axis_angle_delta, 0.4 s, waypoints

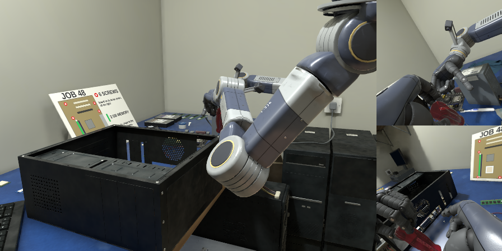R 537 -158 191, -45 71 -53, 85 53 0, 72, tips 15 -12 123, 15 106 124, 6 43 75, -10 40 66, -22 39 60. L 496 -95 205, 28 -49 -83, -61 58 -54, 24, tips 16 -29 124, 21 -69 126, 4 -67 125, -13 -62 121, -28 -64 109. Base. Camera 33 822 411, 53 -81 -24, -84 -55 -2

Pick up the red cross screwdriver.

right position: 1.7 1.5 -1.8; rotation: -0.87 -0.49 -0.01 7.3; gripper: 4.9; thumb: 0.0 1.7 -0.1; index: 0.0 -1.4 0.2; middle: 0.1 -0.1 0.1; ring: 0.0 0.0 0.0; little: 0.0 0.0 0.0
left position: -0.2 2.5 3.2; rotation: 0.50 0.35 0.80 1.9; gripper: 0.9; thumb: 0.3 -3.0 -1.2; index: -0.1 2.4 -0.8; middle: 0.1 1.0 -0.4; ring: 0.0 0.0 0.0; little: 0.0 0.0 0.0
base: 0.0 0.0 0.0
